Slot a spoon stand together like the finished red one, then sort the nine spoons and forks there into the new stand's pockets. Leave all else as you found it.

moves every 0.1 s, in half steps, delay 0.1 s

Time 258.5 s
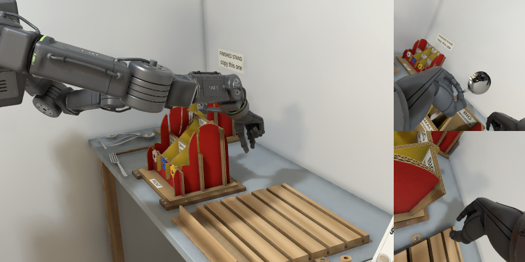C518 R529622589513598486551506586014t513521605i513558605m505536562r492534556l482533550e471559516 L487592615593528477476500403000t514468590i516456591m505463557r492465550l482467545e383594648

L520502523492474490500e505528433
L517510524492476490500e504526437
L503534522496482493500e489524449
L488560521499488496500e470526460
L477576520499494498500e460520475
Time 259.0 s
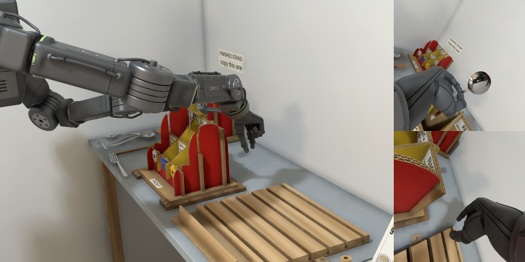C518 R530622589513598486551506586014t513521605i513558605m505536562r492534556l482533550e471559516 L492594621598521493493496400000t514468590i516456591m505463557r492465550l482467545e383600635

L475582519
L478580516
L481574513
L485560507
L490546501t501497499i500503498
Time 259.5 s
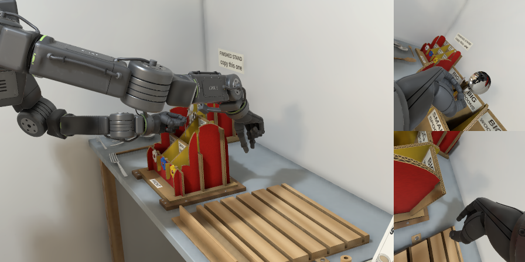C518 R529622589513598486551506586014t513521605i513558605m505536562r492534556l482533550e471559516 L487613625598520495496496400000t514468590i516456591m505463557r492465550l482467545e375604631

L494526500t500499500i500501500
Lt500501500i500499500
Lt500502500i500498500
Lt500502500i500497500
Lt500503500i500497500
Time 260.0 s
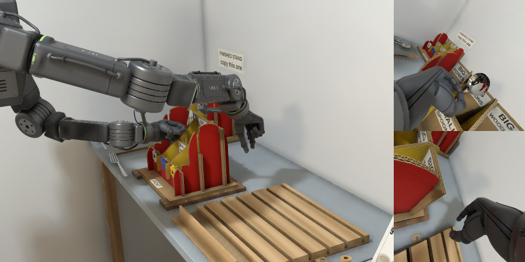C518 R529622589513598486551506586014t513521605i513558605m505536562r492534556l482533550e471559516 L487618625598520495496495400000t514470590i516455592m505463557r492465550l482467545e374604631

Lt500506500i499493500m500500502r500500502l500500501
Lt500504500m500500504r500501502
Lt500502500i499495500m500500504r500502503
Lm500501503r500501503l500500501
Lm500500502r500500502l500500501
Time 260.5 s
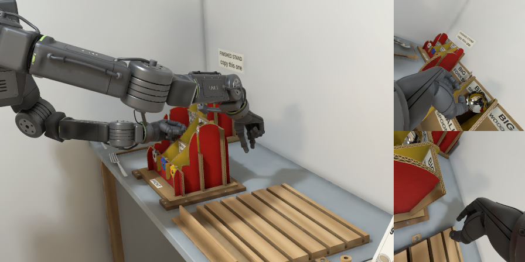C518 R529622589513598486551506586014t513521605i513558605m505536562r492534556l482533550e471559516 L487618625598520495496495400006t514474590i515448592m505463560r492466552l482467546e374604631

Ll500500501
Lr500500501l500500501
Ll500500501
Lr499500501l500501503
hold
L494498500l500500501
L475490500
L451480499
L430458498l500500501
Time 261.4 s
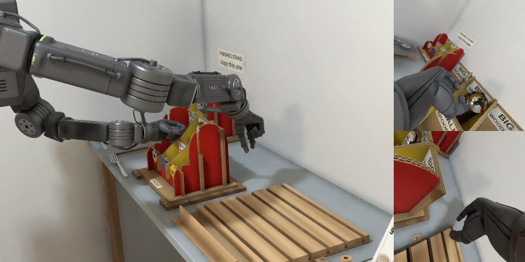C518 R530622589513598486551506586014t513521605i513558605m505536562r492534556l482533550e471559516 L486618625598520495496495400006t514474590i515447592m505463562r491467555l482467550e373604631

L422440495e441500526
L432440491e453498524
L449452492
L471472495
L487486498l501500500
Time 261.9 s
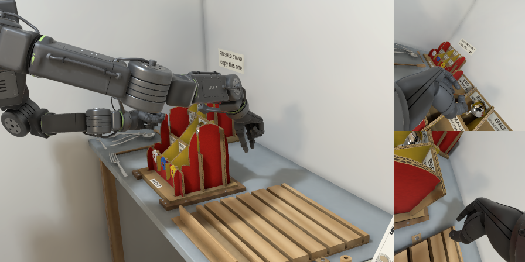C518 R529622589513598486551506586014t513521605i513558605m505536562r492534556l482533550e471559516 L472608624598520495496495400006t514474590i515447592m505463562r491467555l482467550e361604636

hold
L497498499
hold
L497498499
L499492498503502495500
L503476497508510485500
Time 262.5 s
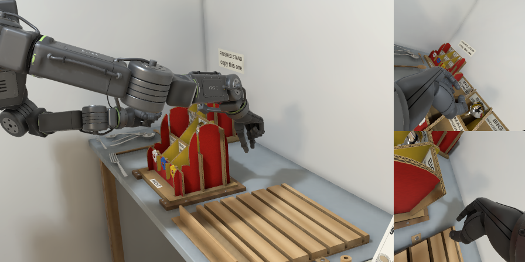C518 R529622589513598486551506586014t513521605i513558605m505536562r492534556l482533550e471559516 L470605623598520495496496400006t514474590i515447592m505463562r491467555l482467550e360604636

L508452493516520471500
L508430480524536458500e493482542
L504418461532554451500e489474554
L490420434538574451500e485466568
L471444408549592463500e482456580
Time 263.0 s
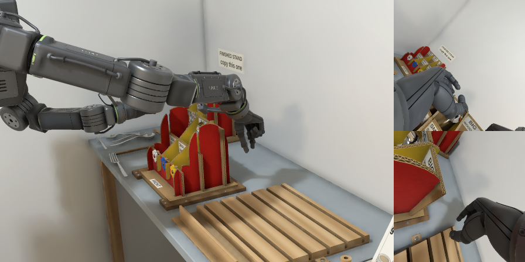C518 R529622589513598486551506586014t513521605i513558605m505536562r492534556l482533550e471559516 L471592618596497472473516405006t514474590i515447592m505463562r491467555l482467550e359601642

L447488393558606483500e481446587
L426548398569608511500e477436590
L407612430579600541500e476426591
L396662486589580565500e475416589
L394688555598552583500e476410584
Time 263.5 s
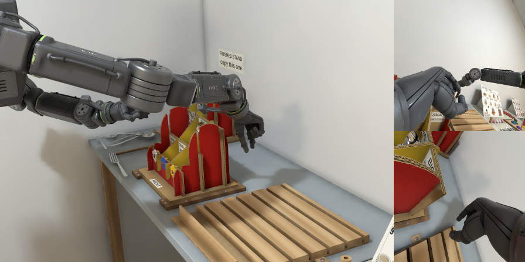C518 R529622590513598486551506586014t513521605i513558605m505536562r492534556l482533550e471559516 L457600597550526417418544465006t514474590i515447592m505463562r491467555l482467550e353590660

L397686625603522588500e475408576
L408660685605490581500e475410563
L420616715602470565500e475416553
L432570717592458549500e477428539
L446530697580456532500e480440530
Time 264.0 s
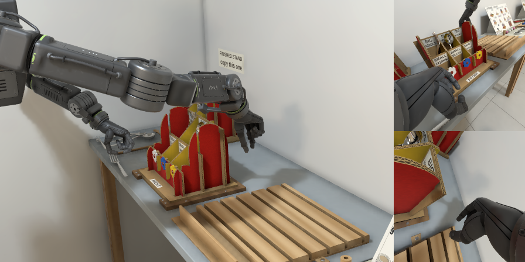C518 R529622590513598486551506586014t513521605i513558605m505536562r492534556l482533550e471558516 L436636625509589455401504489006t514474590i515447592m505463562r491467555l482467550e347571675

L459504659563462519500e486454520
L474492610545474508500e491470511
L484492560527486504500e496486506
Le501496502
L497498505504498501500
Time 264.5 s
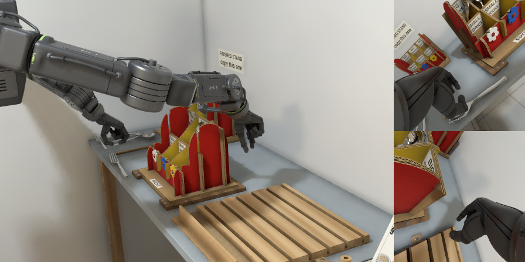C518 R529622590513598486551506586014t513521605i513558605m505536562r492534556l482533550e471559516 L427639660500600499407500464006t514474590i515447592m505463562r491467555l482467550e343561680

hold
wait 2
L499502496
L497516497
L497532499
L497538499
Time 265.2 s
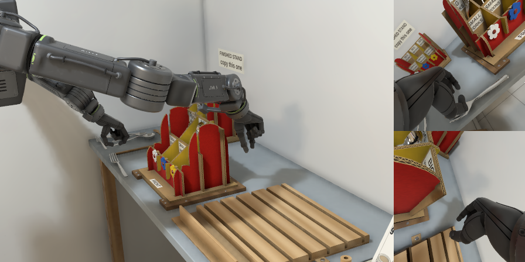C518 R529622590513598486551506586014t513521605i513558605m505536562r492534556l482533550e471559516 L427641660500600500407500463006t514474590i515447592m505463562r491467555l482467550e343562680

L499536498
L499522496
hold
hold
hold
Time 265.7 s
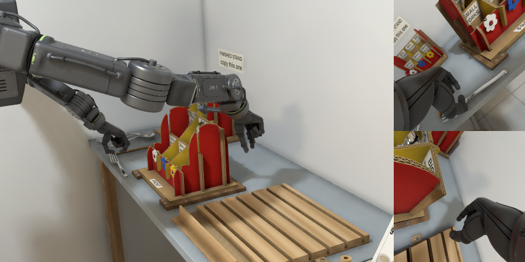C518 R529622590513598486551506586014t513521605i513558605m505536562r492534556l482533550e471559516 L427646660500600500407500464006t514474590i515447592m505463562r491467555l482467550e344566678

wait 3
L498512501
L498526501
L500536500
L500536500
L499536498
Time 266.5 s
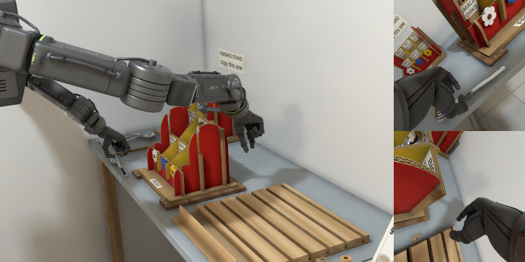C518 R529622590513598486551506586014t513521605i513558605m505536562r492534556l482533550e471559516 L427650660500600500407500464006t514474590i515447592m505463562r491467555l482467550e344568677

L497532499
L499520498
L497508499
hold
Lt500498500i500503500
